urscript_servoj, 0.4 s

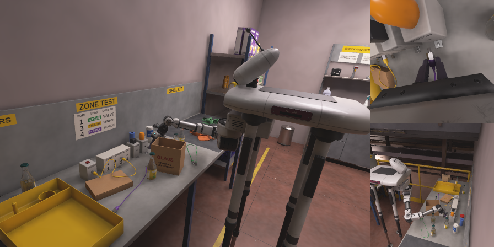R joints 69 75 -83 108 -97 72 -137, 777 -44 919, 33 38 -86, -4 -91 -41, 18. Torso joints 660. Base. Camera -13 1025 1562, 43 -85 -32, -88 -48 9
servoj([1.2017, 1.3015, -1.4442, 1.8826, -1.6853, 1.2541, -2.3950])
rq_move(214)
set_torso([0.660])
set_base([0.000, 0.000, 0.0000])

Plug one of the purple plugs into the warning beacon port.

servoj([1.1867, 1.3041, -1.4340, 1.8410, -1.6668, 1.2548, -2.4218])
rq_move(255)
